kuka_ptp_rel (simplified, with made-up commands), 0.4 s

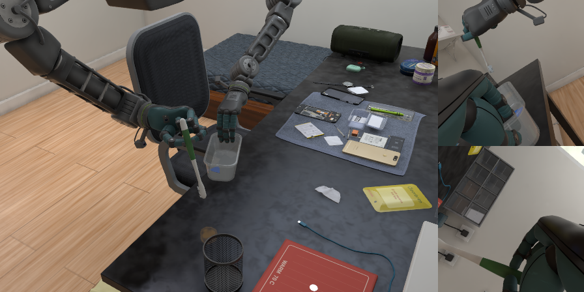R joints -46 84 -28 126 -79 -85 53, 331 -443 988, 68 -73 2, 73 68 12, 3, tips 18 34 106, 18 58 108, 6 45 63, -11 43 56. L joints 52 19 -110 100 -3 -16 55, 282 -167 832, 6 -38 -92, -12 91 -39, 0, tips 15 -39 124, 20 -54 125, 4 -51 125, -12 -51 122. Torso joints 445. Base. Camera 725 -1093 1467, -37 75 -54, 90 43 -2

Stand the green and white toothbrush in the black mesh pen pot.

R: PTP_REL {A1 4.91, A2 3.91, A3 5.43, A4 -1.58, A5 16.67, A6 4.48, A7 -0.12}
R: GRIP(0.0)
R: SET_thumb({thumb_x 0.3, thumb_y 1.0, thumb_z -0.9})
L: PTP_REL {A1 12.01, A2 -7.53, A3 -6.34, A4 -17.28, A5 9.61, A6 17.88, A7 2.36}
